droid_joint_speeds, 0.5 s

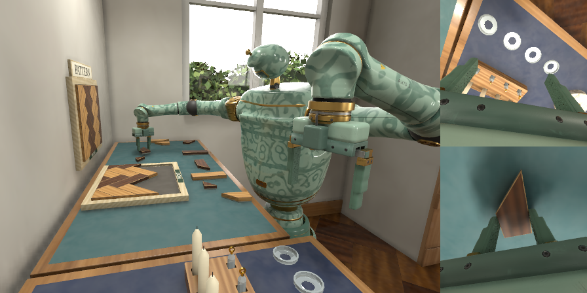R joints 84 83 -75 61 -121 101 32, 424 -687 37, 1 0 -100, -100 -7 -1, 48. L joints 120 73 -86 94 152 -142 78, 482 455 214, -1 0 -100, 0 100 0, 110. Torso joints 212. Base. Camera 864 680 378, -57 -79 -23, -82 58 3

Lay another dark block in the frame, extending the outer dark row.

[0.10, 0.04, 0.13, 0.56, -0.24, 0.32, 0.92, 0.65, 0.00, 0.00, 0.00, 0.00, 0.00, 0.00, 0.00, 0.00, 0.000, 0.000, 0.000, 0.000]
